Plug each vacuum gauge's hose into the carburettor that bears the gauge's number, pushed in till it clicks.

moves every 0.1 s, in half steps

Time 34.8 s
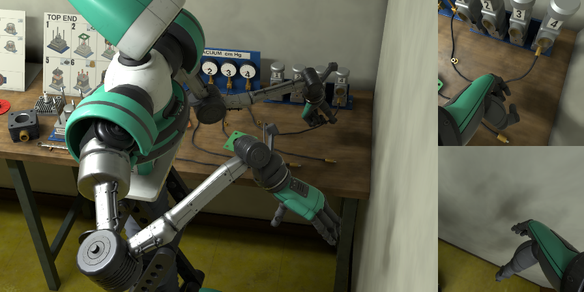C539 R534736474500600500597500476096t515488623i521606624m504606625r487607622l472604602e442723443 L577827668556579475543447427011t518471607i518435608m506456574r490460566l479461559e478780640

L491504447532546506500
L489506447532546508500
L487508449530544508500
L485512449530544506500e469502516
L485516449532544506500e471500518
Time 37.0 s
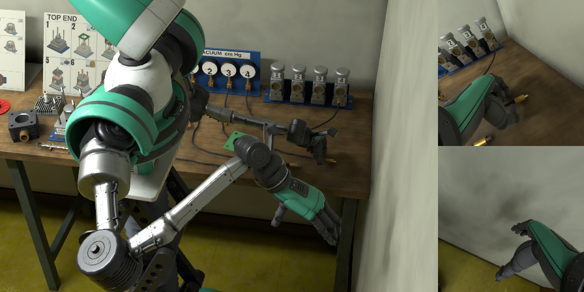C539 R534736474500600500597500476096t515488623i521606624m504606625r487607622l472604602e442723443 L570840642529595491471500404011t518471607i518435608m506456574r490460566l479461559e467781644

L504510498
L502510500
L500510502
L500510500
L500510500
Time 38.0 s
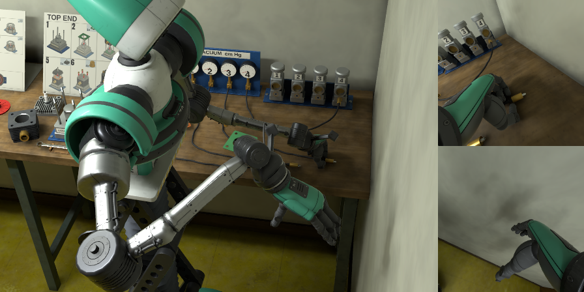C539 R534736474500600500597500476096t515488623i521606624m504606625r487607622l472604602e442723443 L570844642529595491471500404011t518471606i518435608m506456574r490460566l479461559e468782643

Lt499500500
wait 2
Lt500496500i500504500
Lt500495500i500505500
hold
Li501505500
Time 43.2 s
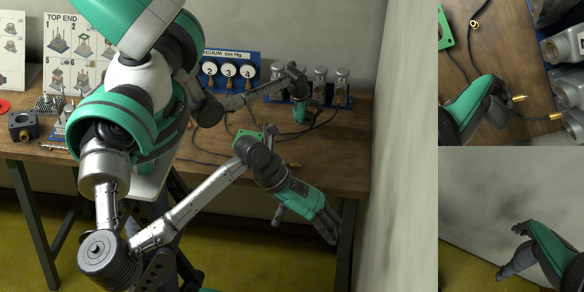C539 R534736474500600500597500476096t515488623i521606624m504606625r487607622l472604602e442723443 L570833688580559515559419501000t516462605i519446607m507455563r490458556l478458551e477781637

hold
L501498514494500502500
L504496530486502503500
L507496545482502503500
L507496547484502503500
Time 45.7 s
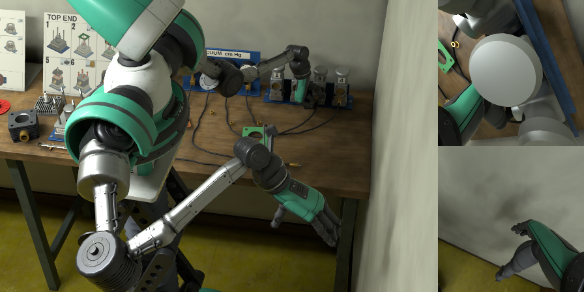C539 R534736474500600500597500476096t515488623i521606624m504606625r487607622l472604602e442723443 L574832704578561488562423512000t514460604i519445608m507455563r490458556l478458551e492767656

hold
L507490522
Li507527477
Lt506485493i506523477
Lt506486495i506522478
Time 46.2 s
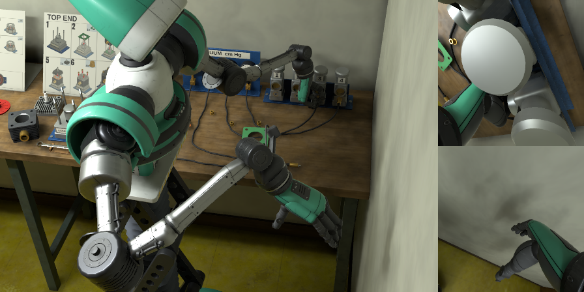C539 R535737473500600501597500476096t515488623i521606624m504606625r487607622l472604602e442723443 L576831704579561489562422512000t516451597i519452608m507455563r490457556l478458551e493767656

L489496517
L487500509
L486504501i506522476
L482504495t506486494i506521478
L480504493t504490497i504516482m500501501r500500501l500500501
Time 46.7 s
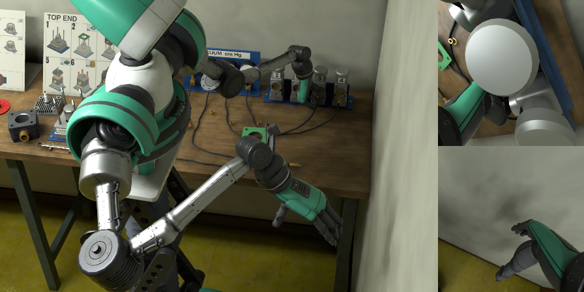C539 R535737474500600500597500476096t515488623i521606624m504606625r487607622l472604602e443723443 L576832704579560490561422511000t516451598i520453608m506455563r490457556l478458551e491768655

L479504491t502503504i501501493m500500502r500501503l501501504
L479504491t501517508i498486499m500503507r500502508l501502506
L477504490t501519509i498482499m500501509r500502505l500501504
L477500490t501521510i498483498m500500507
L484494493t501511503i499490499m500500503r500500502l500500502
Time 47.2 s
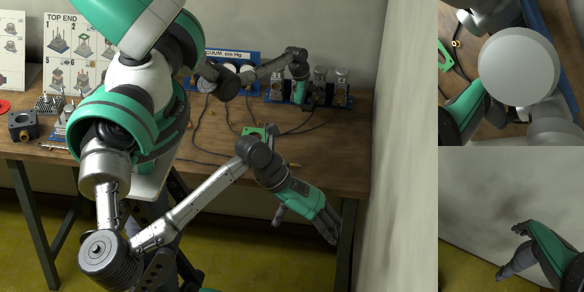C539 R534736474500600500597500476096t515488623i521606624m504606625r487607622l472604602e443723443 L572832702579561489562422511008t518469606i518436607m506457572r490459562l478460556e489771653

L483490487t500503500i500498500m500500503
L473484480502502500500t500499499i500502501r500500502e461526483
L462480462510512503500r500500502l500500501e443534476
L455480445520526505500t500499500
L460486437526538506500l500501501
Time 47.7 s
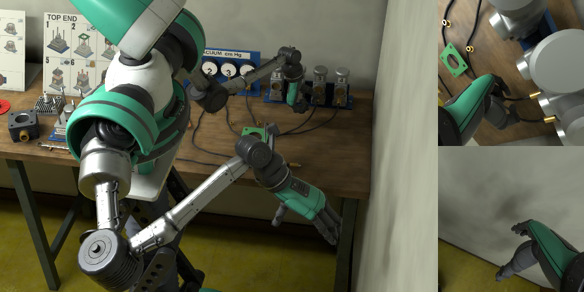C539 R535736474500600500597500476096t515488623i521606624m504606625r487607622l472604602e442723443 L564828694577563487564423501011t518472606i517435608m507457575r490459565l478460559e478778648

L470494438530544506500r500501501
L478500440532544508500l501501501
L482500443532544508500
L482500443532546508500
L480500443532546508500
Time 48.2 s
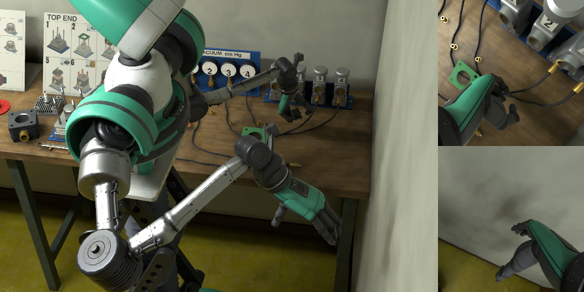C539 R535736474500600500597500476096t515488623i521606624m504606625r487607622l472604602e442723443 L557827679565573478559433455011t518471607i517435608m507457575r490460566l479461560e463782644

L480502441532544508500e449500507
L480500441532544506500
L480500441532544506500
L480502441530544508500
L480504441532544508500
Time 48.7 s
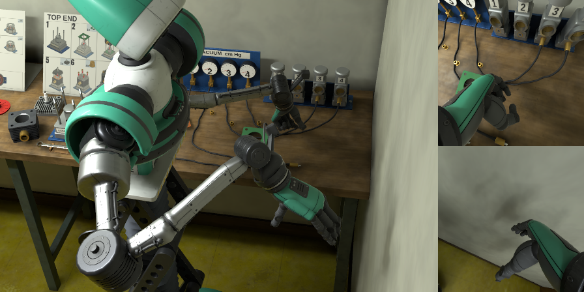C539 R534736474500600500597500476096t515488623i521606624m504606625r487607622l472604602e442723443 L551828663551583477537455419011t518471607i517435608m507457575r490460566l479461560e452781646

L478506440532544508500
L476512440532544508500e471488522
L474516440532544508500
L474522442532544508500
L474524442530544508500
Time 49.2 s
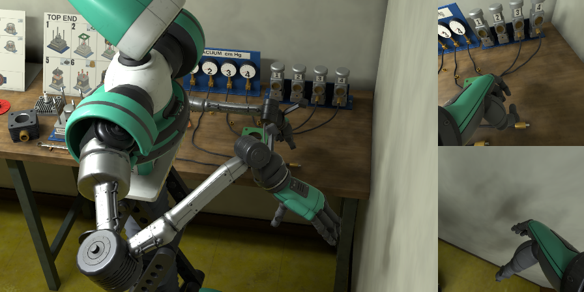C539 R534736474500600500597500476096t515488623i521606624m504606625r487607622l472604602e442723443 L544832648537592485503483402011t518471607i517435608m507457575r490460566l479461560e444778650

L475524448528540508500
L477520456524534506500
L484520469516524503500e497494512
L491524483508514503500
L496520494
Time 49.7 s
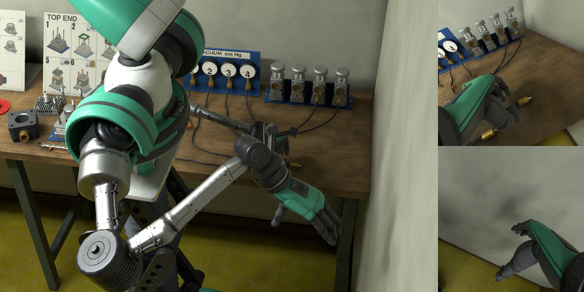C539 R534736474500600500597500476096t515488623i521606624m504606625r487607622l472604602e442723443 L539838639530595493477500403011t518471607i517435608m507457575r490460566l479461560e443777653

hold
L500500500500500500500
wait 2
L500500500
L502502500
L506506498500498500500
L508508497
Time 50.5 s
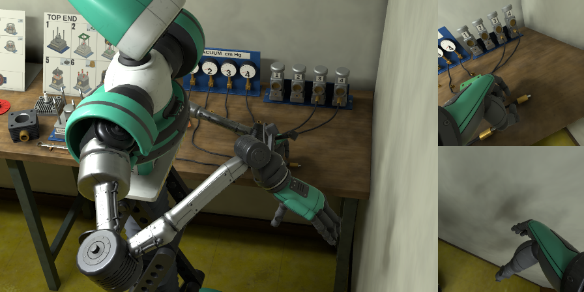C539 R534736474500600500597500476096t515488623i521606624m504606625r487607622l472604602e442723443 L539839638529595494477500403011t518471607i517435608m507457575r490460566l479461560e443777652

L510506497500496500500
L508506497
L506508498
L504510500
L502510500
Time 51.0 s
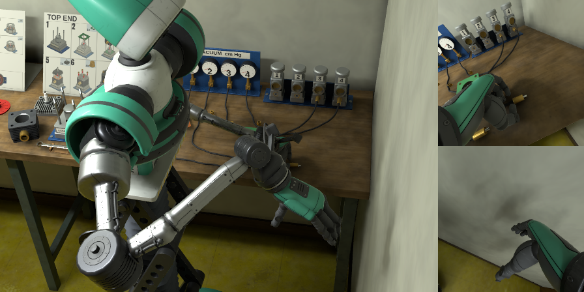C539 R534736474500600500597500476096t515488623i521606624m504606625r487607622l472604602e442723443 L541842638529595494479500402011t518471607i517435608m507457575r490460566l479461560e445779650

L500510500
L500510500
L500510500
L500510500
L500500500
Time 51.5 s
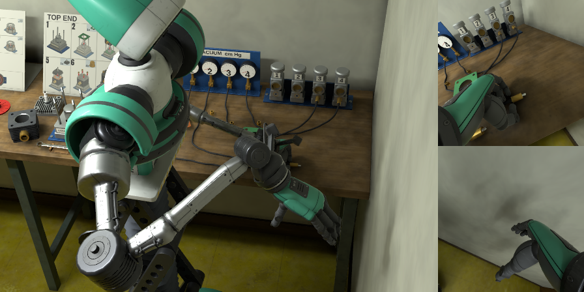C539 R534736474500600500597500476096t515488623i521606624m504606625r487607622l472604602e442723443 L541844638530595494479500402010t518471606i517435608m507457575r490460566l479461560e446779650

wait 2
L500500502
hold
Lt499500500
Lt499497500i500503500
Lt500495500i501505500
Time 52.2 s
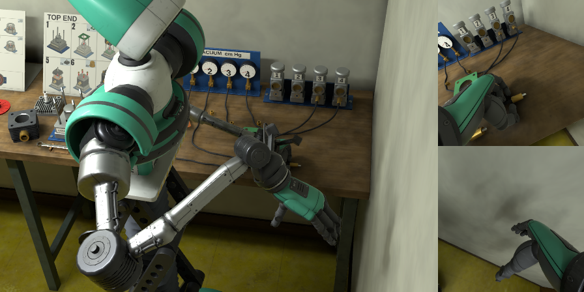C539 R534736474500600500597500476096t515488623i521606624m504606625r487607622l472604602e442723443 L541844638529595494479500402010t517471606i517435608m507457575r490460566l479461560e446779650

L500502500i501505500
Lt500497500i501505500
Li501505500
L500502502500498500500t499499500i500505500
Lt500498500i500505500
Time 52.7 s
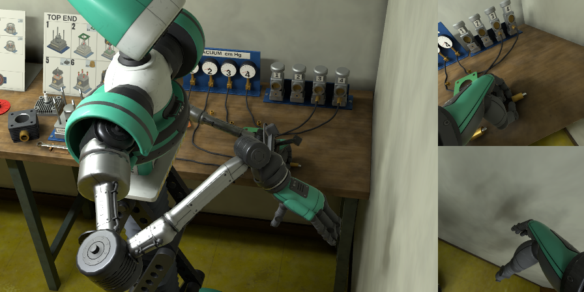C539 R534736474500600500597500476096t515488623i521606624m504606625r487607622l472604602e442723443 L541844638530595494479500402001t518466606i519443608m507457575r490460566l479461560e446779650

Lt500497500i500505499
Lt501496498i501504497m500500499l500500499
Lt502486492i503513491m500500497r500500498l500500498
Lt503477484i505521483r500500497l501500497
L500500500t503476485i505522484m500500497r500500497
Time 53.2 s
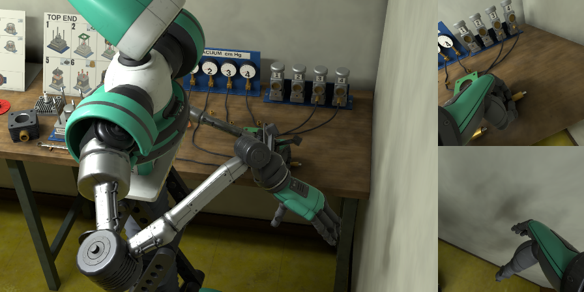C539 R534736474500600500597500476096t515488623i521606624m504606625r487607622l472604602e442723443 L541844638529595494480500402000t518464605i519447607m507457572r490460564l479461558e446779650

L500494500t502481489i504517488m500500497r500500497l501499497
L502476504496496498500t501485492i503514492m500500497r500500497
L503456514492488495500t501489494i502511494m500500497r500500497l500500498
L504454528485474491500t501488494m500500497r500500497l500500498
L505464544477460486500
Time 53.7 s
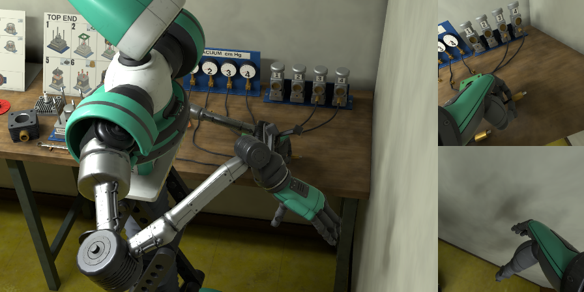C539 R534736474500600500597500476096t515488623i521606624m504606625r487607622l472604602e442723443 L542837641533594492489495401000t518464606i519447608m507457568r491460560l479461554e444779649

L509474553473454482500i502512493m500500497r500499497l500499498e491504485
L509478555471452482500t501486493i502513492m500500497l500499498e495504484
L509478555471452482500m500500497e497506480
L507480555471450484500t501487493m500499498r499499499l500499499e502508474
L507486553471450484500t502485491i503515490l500499499e507506490
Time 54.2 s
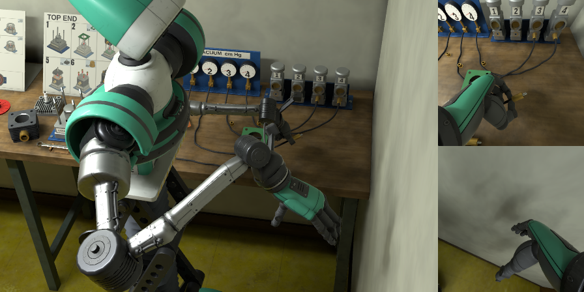C539 R534736474500600500597500476096t515488623i521606624m504606625r487607622l472604602e442723443 L545831654552585487528469409000t517464606i519447608m507456563r490459557l479459552e442780644

L509490553471452484500t502482489i503517488m500499499r499499499e510502505
L509494555473452484500i503517489m500499499r500499499l500499499e512504499
L509496555471452484500t502487493i503513492e512504495
L507500553471452482500t502486493r500498499e514502503
L509502553471452482500e516502501
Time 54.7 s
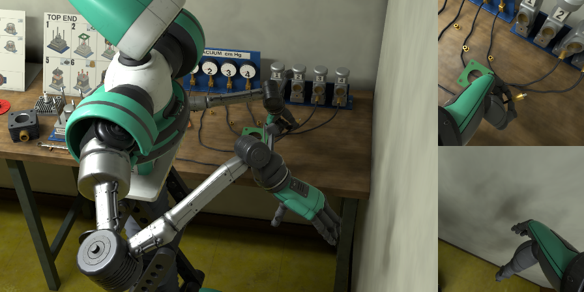C539 R535736474500600500597500476096t515488623i521606624m504606625r487607622l472604602e442723443 L548829668568573492555442440000t517464606i519447608m507455562r490458556l478458551e445781644

L509506555471452484500t502484491i503515490e523506489
L509508555471452484500t502486492i503514491e527510480
L509512553473452484500t503483490i504516489e529510480
L509514551473452484500t504481488i504518487e533508484
L509512547477458486500t504478486i505520485
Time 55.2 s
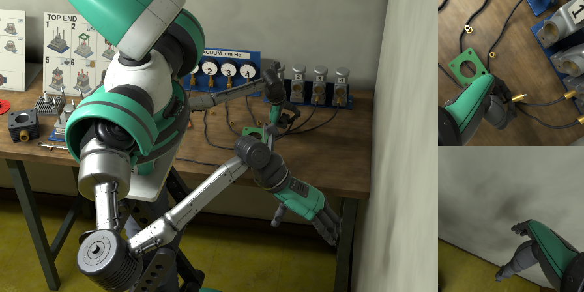C539 R534736474500600500597500476096t515488623i521606624m504606625r487607622l472604602e442723443 L550832683578562507562424484000t517464606i519447608m507455562r490457555l478458551e452783641

L507510541481468489500t503482489i504517488
L506506534488480493500t502486493i503513492
L504502528496490498500t502487493i502512492
L503498518
L502498506500500500500
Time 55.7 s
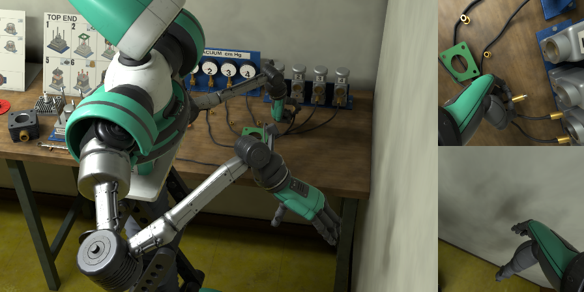C539 R534736474500600500597500476096t515488623i521606624m504606625r487607622l472604602e442723443 L552833691579559515560420501000t517464606i520447608m507455562r490457555l478458551e458783641

hold
hold
hold
L501500516494502500500
L504498532486504501500
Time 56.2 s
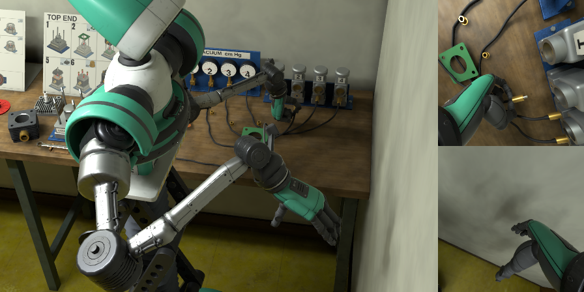C539 R534736474500600500597500476096t515488623i521606624m504606625r487607622l472604602e442723443 L552833693580559512560420503000t516464606i520447608m507455562r490457555l478458551e458783642

L505496544482504503500t503485492i502514491
L505496546482504505500t502487493i501513492
L505498544488504503500t503487493
L506498538494502502500
L502498526
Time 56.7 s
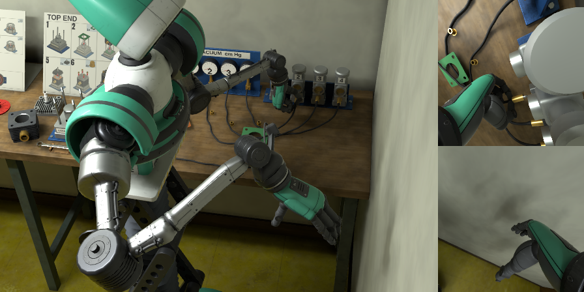C539 R535736474500600500597500476096t515488623i521606624m504606625r487607622l472604602e442723443 L554833704578562503562422510000t516464606i520447608m507455562r490457555l478458551e466779651

L501498516
L501498510500500500500
L503498510
L503498510
L503498510
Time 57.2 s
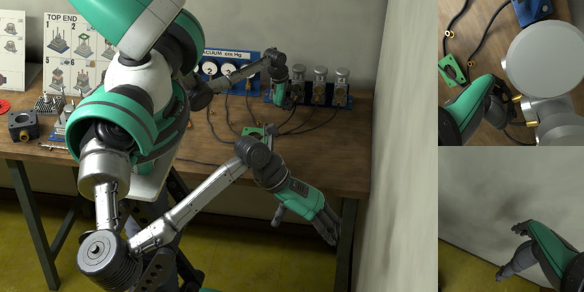C539 R534736474500600500597500476096t515488623i521606624m504606625r487607622l472604602e442723443 L554833706578562503562422510000t516464606i520447608m507455562r490457555l478458551e468778653

L503496512t503484491i503515490
L503496514t504482489i503517488
Lt504479487i504519486
Lt505477485i505521483
Lt506475483i506523481
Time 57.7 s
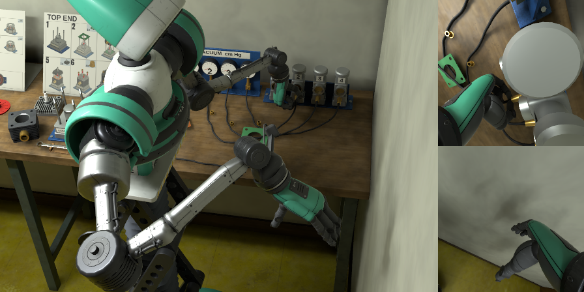C539 R534736474500600500597500476096t515488623i521606624m504606625r487607622l472604602e442723443 L554833707578562503562422510000t515463606i519447608m507455562r490457555l478458551e469777654

Lt507475482i506524480
L503496510500502500500
L501496512494508498500
L501494516488514497500
L505494522488516497500
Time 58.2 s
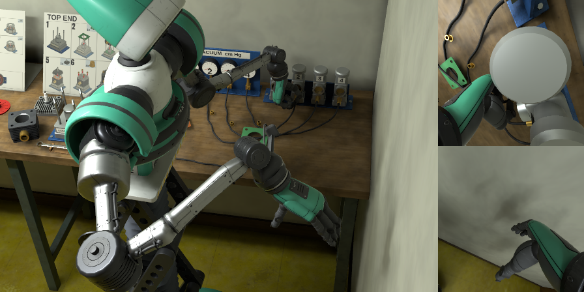C539 R534736474500600500597500476096t515488623i521606624m504606625r487607622l472604602e442723443 L554832707578562494562422511000t515462605i519446608m507455562r490457555l478458551e470776655

L508492527492512497500
L510492529
L510490533
L510492531502502498500
hold
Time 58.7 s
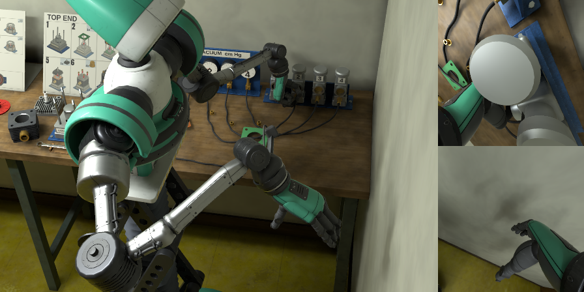C539 R534737473500600501597500476096t515488623i521606624m504606625r487607622l472604602e442723443 L555832708578561489562422511000t514459604i518444609m507455562r490457555l478458551e473774659

Lt507479485i507527478
hold
L505492520
L503494514
L502496506e492500505
L500498500
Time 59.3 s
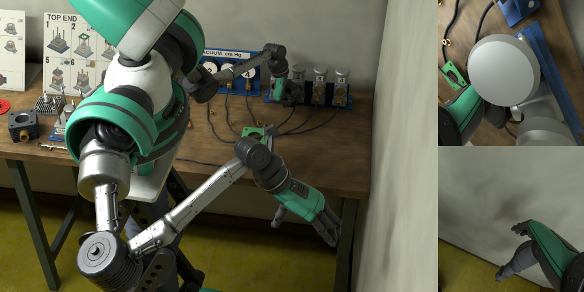C539 R535736474500600500597500476096t515488623i521606624m504606625r487607622l472604602e442723443 L555832708579561489562422511000t514459603i518444609m507455562r490457555l478458551e472774659

L496500494m500500501
L495500492t506486492i505520485m500501503r500501502l500501501
L495500490t504500500i501504494m500501506r500502507l501502505
L495500490t502510503i499492498m499501510l501501506
L493500490t502512504i499490499r500502508l501502507
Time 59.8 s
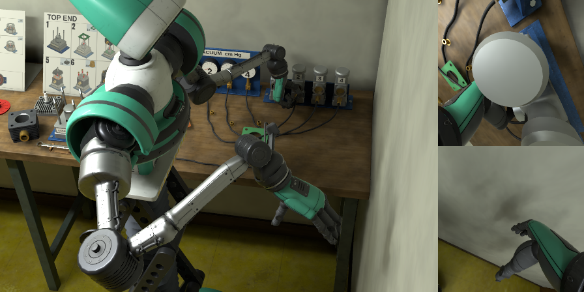C539 R535736475500600500597500476096t515488623i521606624m504606625r487607622l472604602e443723443 L554832707579561489562422510000t517463605i519443607m507456568r490459561l479460555e470775658

L491498491t501511504i499490500
L489494491t500505500i499495500m500500502
L477488482t500500499i500499500l500500501
L464480472504504500500i500501500m500500501
L453478451514518503500
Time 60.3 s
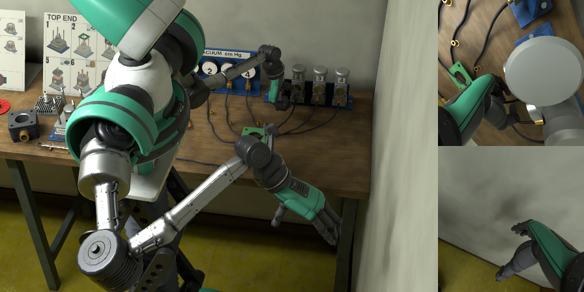C539 R535736474500600500597500476096t515488623i521606624m504606625r487607622l472604602e442723443 L549830703579561489562422509011t518472607i518434608m506456574r490460566l479461559e464778655

L450482433524532508500
L457490425529542510500
L465496426533546510500e427498485
L469500428534548508500e428492491
L469500428534548508500e432488496
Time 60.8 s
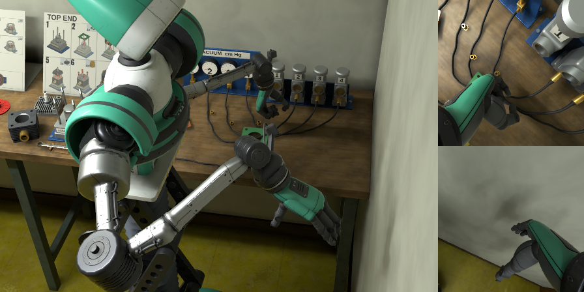C539 R534736474500600500597500476096t515488623i521606624m504606625r487607622l472604602e442723443 L538828685568570480563430467011t518471607i518434608m506456574r490460566l479461560e445779649

L469500426533548510500
L469500426535546510500
L469500426536546508500
L469500426534546508500e451476511
L469502426533548510500
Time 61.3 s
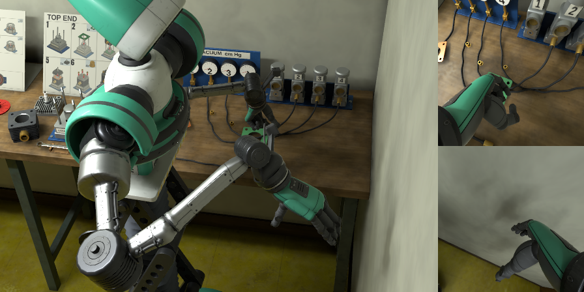C539 R534736474500600500597500476096t515488623i521606624m504606625r487607622l472604602e442723443 L529828665553582479544452424011t518471607i518434608m506456574r490460566l479461560e430775649

L469506428533548510500
L467512428533546510500
L465516428533546510500e479478519
L463522427533546510500e487480521
L462526429532546508500e493486518
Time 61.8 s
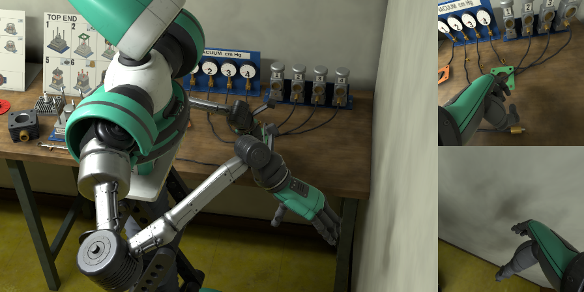C539 R534736474500600500597500476096t515488623i521606624m504606625r487607622l472604602e442723443 L519831647538592487510482402011t518471607i518434608m506456574r490460566l479461560e424769654

L464526436530542508500e497492510
L471524446524534508500e502498506
L480524467516522505500
L491526483508512503500
L496516494
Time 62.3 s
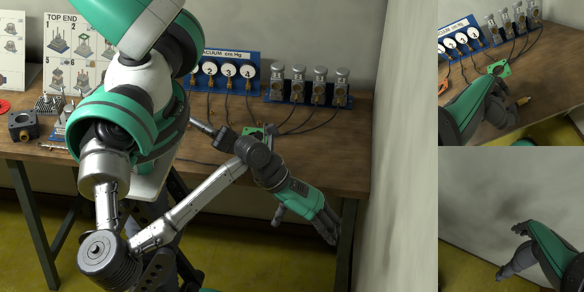C539 R534736474500600500597500476096t515488623i521606624m504606625r487607622l472604602e442723443 L513838636530595495484500401011t518471607i518434608m506456574r490460566l479461560e424768655

hold
L500500500500500500500
L500500500
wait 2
L502502500
L504504498500498502500
L506508498500496502500
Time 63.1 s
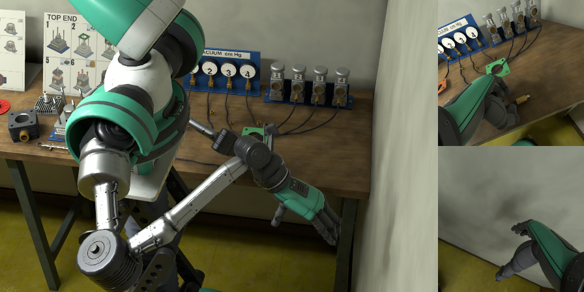C539 R534736474500600500597500476096t515488623i521606624m504606625r487607622l472604602e442723443 L513839635530595496484500401011t518471607i518434608m506456574r490460566l479461560e424769654

L508508497500494500500
L508508497500494500500
L504510498
L502510500
L500510500
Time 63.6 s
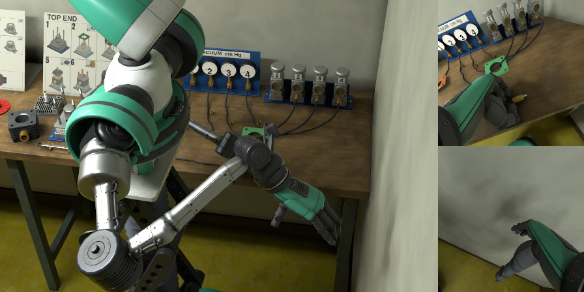C539 R534736474500600500597500476096t515488623i521606624m504606625r487607622l472604602e442723443 L514842635530595497488500401011t518471607i518434608m506456574r490460566l479461560e426771652

L500510500
L500510500
L500508500
L500500500
hold
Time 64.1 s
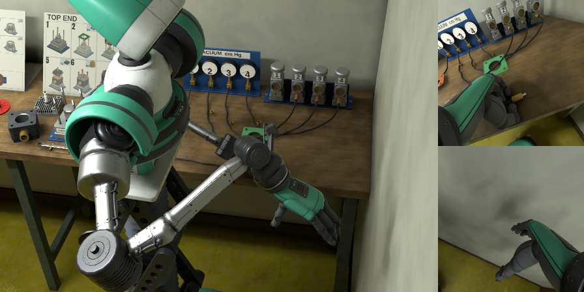C539 R534736474500600500597500476096t515488623i521606624m504606625r487607622l472604602e442723443 L514843634530595496488500401011t518471606i518434608m506456574r490460566l479461560e426772651

hold
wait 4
Lt500496500i501505500
hold
L500502500i500505500
Lt500498500i500505500
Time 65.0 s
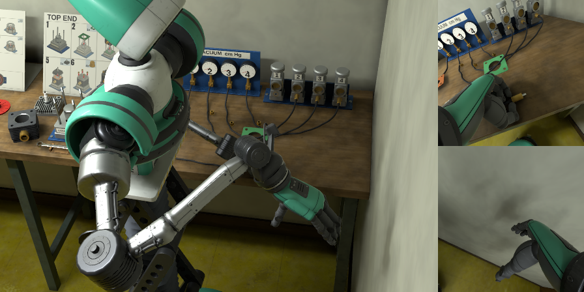C539 R534736474500600500597500476096t515488623i521606624m504606625r487607622l472604602e442723443 L514843635530595496488500401005t518468606i518439608m506456574r490460566l479461560e426772651

Li500505500
Lt500498500i501505500
Lt500497500i501505500
Lt499496500i500505500
Lt500497498i501504497
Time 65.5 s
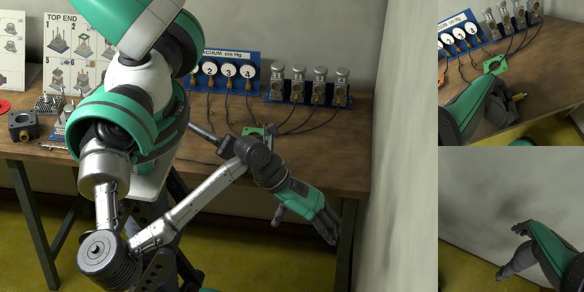C539 R534736474500600500597500476096t515488623i521606624m504606625r487607622l472604602e442723443 L514843634530595496488500401000t518466607i519445608m506456574r490460566l479461560e426772651

Lt501487492i502512491m500500498r500499498l500500498
L500498502t503478485i505520484m500500497r500500497
L502478506496496498500t502479487i503519487l501500497
L503458516492488495500t502485492i502514492m500500497r500500497l501499497
L510454533485474491500t501489495i502510495m500500497r500500497
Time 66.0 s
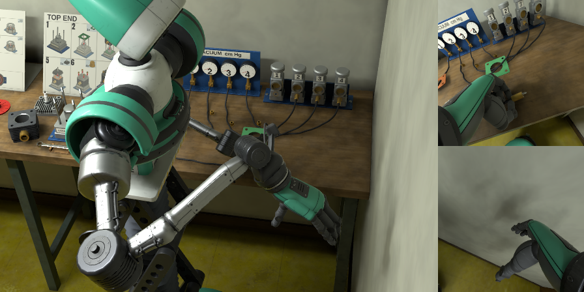C539 R535736474500600500597500476096t515488623i521606624m504606625r487607622l472604602e442723443 L515840636531595495491498400000t518463605i519447607m506456571r490460563l479461556e425771651

L515464551479462485500i502511494m500500497r500500497l501499498
L518472561475456482500t501488494m500500497r500500497l500500498e485496491
L518476563473454482500t502486493i503513493m500500497l500500498e489498489
L518478563471454482500t502487493m500500497r500499497l500500498e493504484
L516482561471452482500t502485491i503514491m500500497l500499498e498502494
